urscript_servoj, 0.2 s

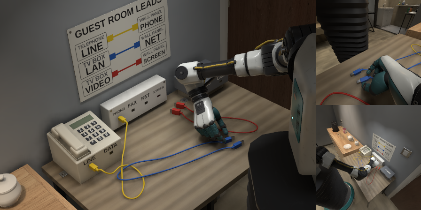R joints -5 56 74 97 -106 -77, 180 -465 27, -56 13 -82, 24 97 0, 15, tips 15 26 124, 15 68 125, 7 44 75, -10 41 66, -21 39 60. Torso joints 389. Base. Camera 289 830 1070, 6 -82 -57, -100 -3 -7
servoj([-0.0957, 0.9712, 1.2954, 1.6862, -1.8455, -1.3477])
rq_move(215)
set_thumb([0.015, 0.026, 0.124])
set_index([0.015, 0.068, 0.125])
set_middle([0.007, 0.044, 0.075])
set_ring([-0.010, 0.041, 0.066])
set_little([-0.021, 0.039, 0.060])
set_torso([0.389])
set_base([0.000, 0.000, 0.0000])

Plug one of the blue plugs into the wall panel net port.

servoj([-0.1015, 0.9507, 1.2900, 1.6540, -1.8409, -1.3629])
set_middle([0.006, 0.043, 0.075])
set_base([0.000, 0.000, -0.0001])
